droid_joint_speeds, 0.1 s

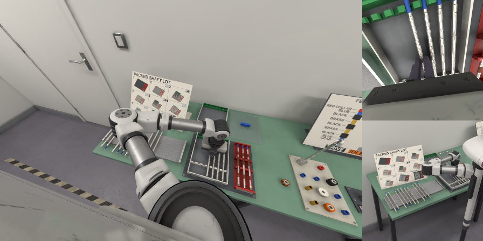R joints -59 88 104 135 101 82 -77, 570 -48 834, 0 0 -100, 0 -100 0, 9. Torso joints 655. Base. Head 16 49. Camera 245 22 1444, 64 18 -75, 28 -96 0

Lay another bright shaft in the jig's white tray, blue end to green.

[0.01, 0.00, 0.01, -0.01, 0.01, 0.00, -0.01, 0.78, 0.000, 0.000, 0.000, 0.00, 0.00, 0.00]
